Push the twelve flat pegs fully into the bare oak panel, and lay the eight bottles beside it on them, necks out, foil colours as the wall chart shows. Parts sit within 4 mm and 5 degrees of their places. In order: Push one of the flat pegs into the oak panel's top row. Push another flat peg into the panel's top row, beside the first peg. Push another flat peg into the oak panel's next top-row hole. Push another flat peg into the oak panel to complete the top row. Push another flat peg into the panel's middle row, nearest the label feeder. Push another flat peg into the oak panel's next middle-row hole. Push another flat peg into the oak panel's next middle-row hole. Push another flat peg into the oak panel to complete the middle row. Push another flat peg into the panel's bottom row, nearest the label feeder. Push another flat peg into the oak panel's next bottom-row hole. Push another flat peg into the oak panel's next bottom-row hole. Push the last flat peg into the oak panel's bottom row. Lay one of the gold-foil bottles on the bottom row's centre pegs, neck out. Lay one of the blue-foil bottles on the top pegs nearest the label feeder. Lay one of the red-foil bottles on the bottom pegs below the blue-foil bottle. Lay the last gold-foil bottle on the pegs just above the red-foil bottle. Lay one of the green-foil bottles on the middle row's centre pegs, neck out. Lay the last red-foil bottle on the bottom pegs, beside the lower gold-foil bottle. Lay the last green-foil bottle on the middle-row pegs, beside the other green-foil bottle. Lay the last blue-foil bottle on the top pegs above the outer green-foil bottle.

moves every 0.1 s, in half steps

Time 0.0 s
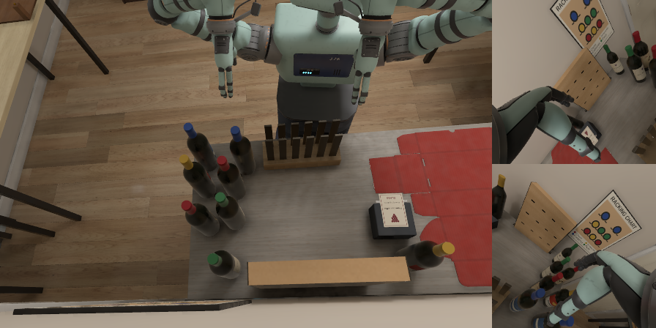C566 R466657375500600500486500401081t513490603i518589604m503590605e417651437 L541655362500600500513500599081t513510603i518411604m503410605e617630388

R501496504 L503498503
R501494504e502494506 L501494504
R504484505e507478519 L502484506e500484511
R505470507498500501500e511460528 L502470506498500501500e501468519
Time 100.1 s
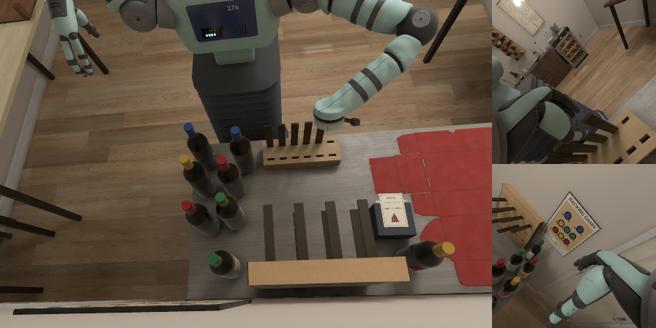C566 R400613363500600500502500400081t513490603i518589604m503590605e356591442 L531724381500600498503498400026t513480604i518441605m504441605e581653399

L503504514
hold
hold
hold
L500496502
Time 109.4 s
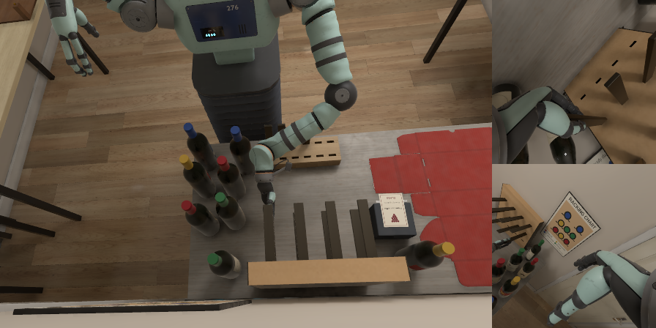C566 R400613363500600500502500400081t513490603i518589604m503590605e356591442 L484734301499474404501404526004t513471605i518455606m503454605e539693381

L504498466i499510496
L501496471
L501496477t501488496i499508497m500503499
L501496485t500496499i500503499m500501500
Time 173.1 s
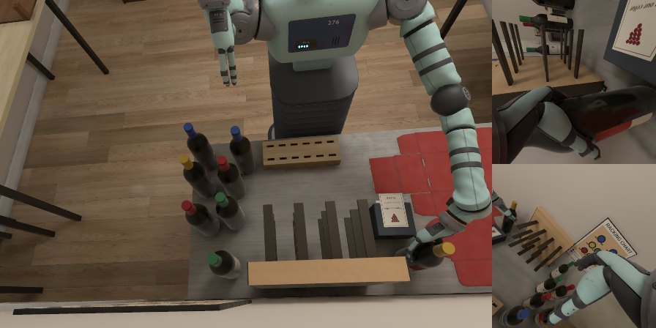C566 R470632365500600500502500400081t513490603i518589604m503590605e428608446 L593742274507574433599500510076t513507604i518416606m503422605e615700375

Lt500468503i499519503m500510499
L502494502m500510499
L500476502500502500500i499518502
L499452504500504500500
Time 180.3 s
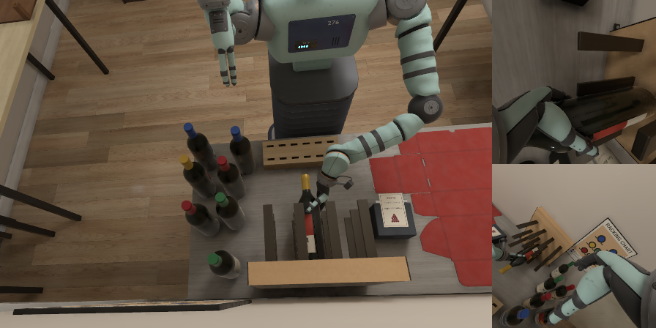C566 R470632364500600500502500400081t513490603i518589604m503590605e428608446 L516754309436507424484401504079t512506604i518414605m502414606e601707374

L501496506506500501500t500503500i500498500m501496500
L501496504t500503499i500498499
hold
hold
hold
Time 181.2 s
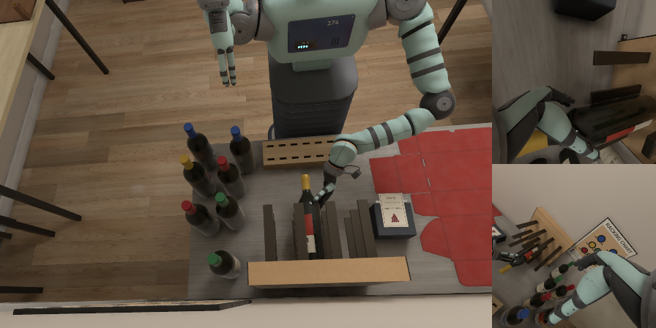C566 R470632365500600500503500400081t513490603i518589604m503590605e428609446 L524752319436510424484401501081t512509604i518414605m503410606e612706377

L537470572521500503500
L516462560532500505500
L499460551536500506500
L490462545537498508500
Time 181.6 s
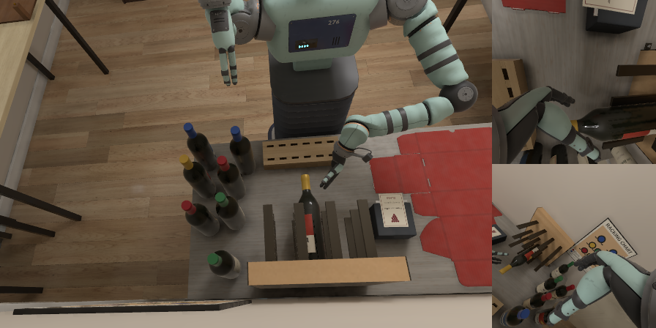C566 R470632365500600500502500400081t513490603i518589604m503590605e428608446 L529746334436523427488403480081t513510603i518414605m503410606e621698378

L485462540537498508500
L480460539537498508500
L476462540537498508500e486468483
L470464538537498508500e482474484
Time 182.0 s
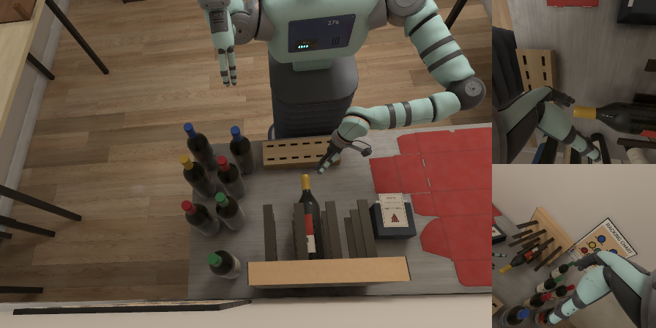C566 R470632364500600500502500400081t513490603i518589604m503590605e428608446 L525739342435538434494411454081t513510603i518414605m503410606e620690374

L465468535537496508500
L460470534537496508500
L456472531537496508500
L453476527535494509500
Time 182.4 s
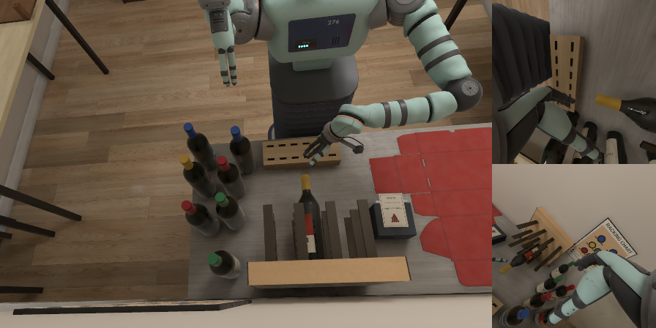C566 R470632364500600500502500400081t513490603i518589604m503590605e428608446 L516733350435552444501427431081t513510603i518414605m503410606e614686370

L451478528535492508500
L451478528535492509500
L451480528535492508500
L449482526534492507500
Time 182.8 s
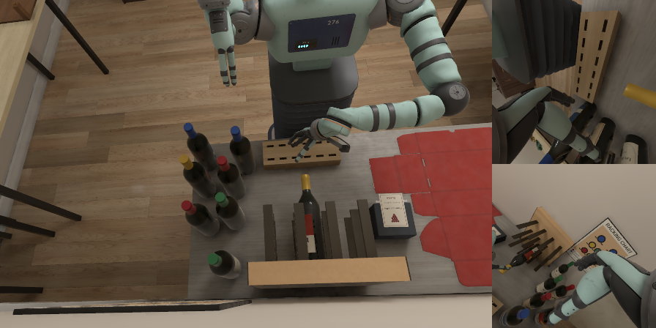C566 R470632364500600500502500400081t513490603i518589604m503590605e428608446 L505729356435561455510449415081t513510603i518414605m503410606e605686367

L449484526534492507500
L449486526534490507500
L449486526534490505500
L447486528534490505500
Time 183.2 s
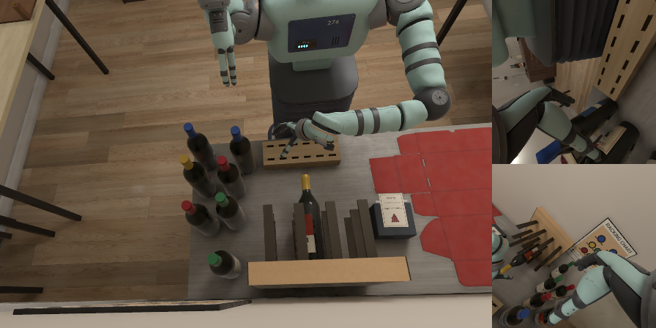C566 R470632364500600500502500400081t513490603i518589604m503590605e428608446 L492727362435569468518474405081t513510603i518414605m503410606e594688366

L445486529534490505500
L443488529531490503500
L443490529523492503500
L449494526515496501500
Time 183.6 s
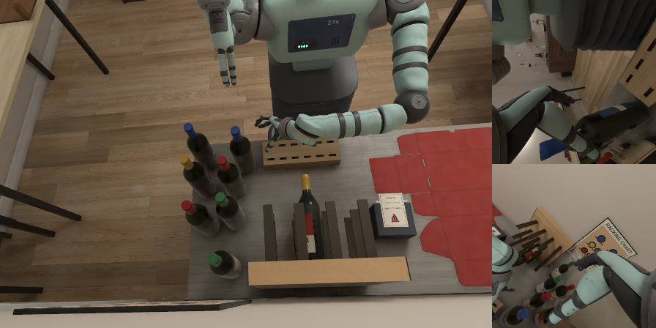C566 R470632364500600500502500400081t513490603i518589604m503590605e428608446 L479725368436574481526497403081t513510603i518414605m503410606e582691366

L471496515506498501500
L493496506
L503496503
hold
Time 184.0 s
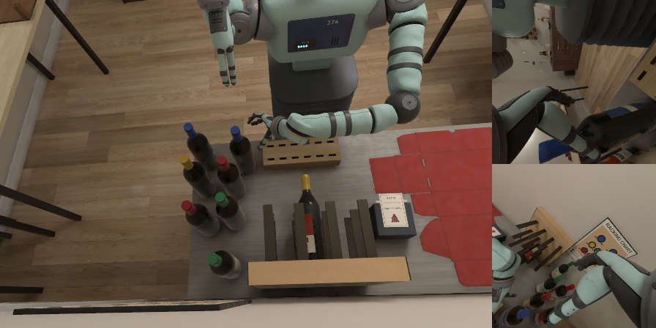C566 R470632365500600500502500400081t513490603i518589604m503590605e428608446 L475725370436575482526500404081t513510603i518414605m503410606e579691367

hold
hold
hold
L502496502
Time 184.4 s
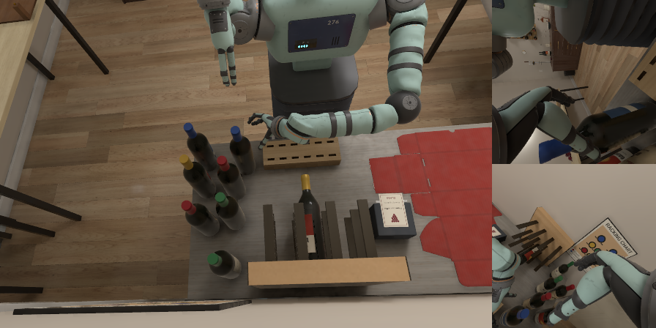C566 R470632364500600500502500400081t513490603i518589604m503590605e428608446 L475725370436574482527500404081t513510603i518414605m503410606e579691367

hold
hold
L487516497
L470534493
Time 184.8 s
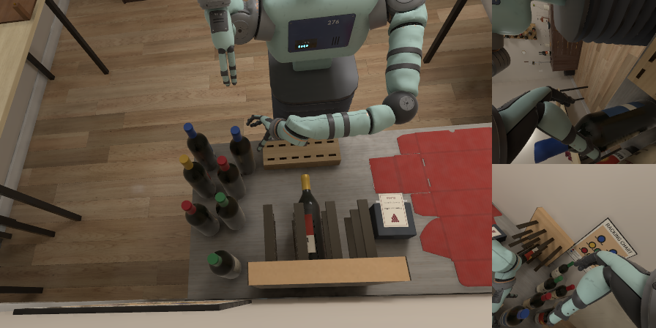C566 R470632365500600500502500400081t513490603i518589604m503590605e428608446 L473728369436574482526500404081t513510603i518414605m503410606e577692367

L461542492
L459542493
L463540492e455514516
L468538493e456506514
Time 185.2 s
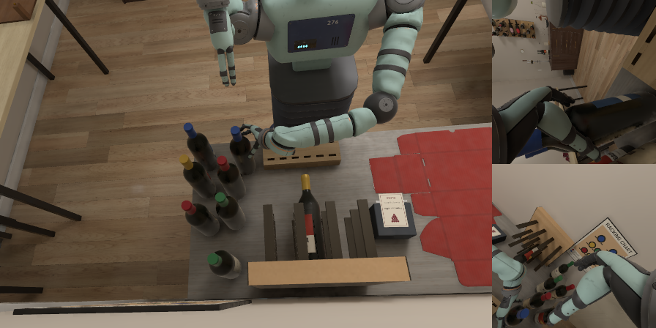C566 R470632365500600500502500400081t513490603i518589604m503590605e428608446 L464738367436575483526500403081t513510603i518414605m503410606e567697371

L474532494e462498513
L480524494e467494509
L489512498e481496506
Li500497499
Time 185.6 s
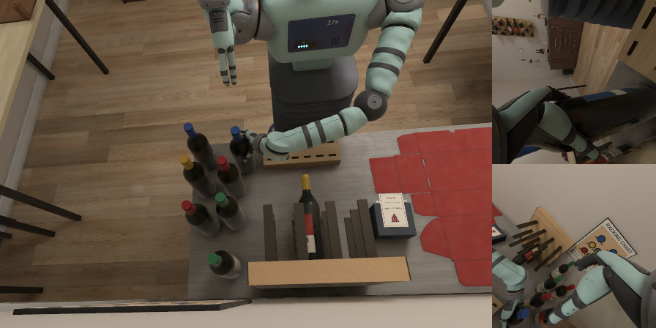C566 R470632365500600500502500400081t513490603i518589604m503590605e428608446 L460742366435574482526500403081t513510603i518413605m503410606e560696373

Li500497499
Lt500498501i500499500m500503500
Lt500496501m500505500
Lt499495501
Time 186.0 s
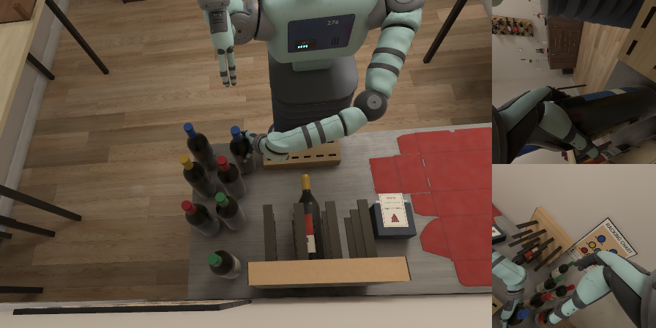C566 R470632364500600500502500400081t513490603i518589604m503590605e428608446 L460742365436574482527500404081t513509604i518411604m503414606e560696373

Lt499499500m500504500
Lm500504500
Lm500504500
Lm500504500
Li500502501m500499500
Lt500487504i499510503m500503500
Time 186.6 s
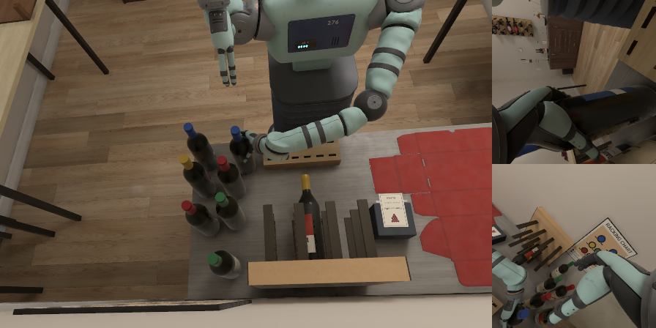C566 R470632364500600500502500400081t513490603i518589604m503590605e428608446 L460742366436574482526500404081t513510603i518412605m503418606e560696373

Lt500475504i499517504m500507500
L500494502t501466503i499522503m500511499
L502476502t500469502i499521503e502480491
L504452501m500511500e508460482
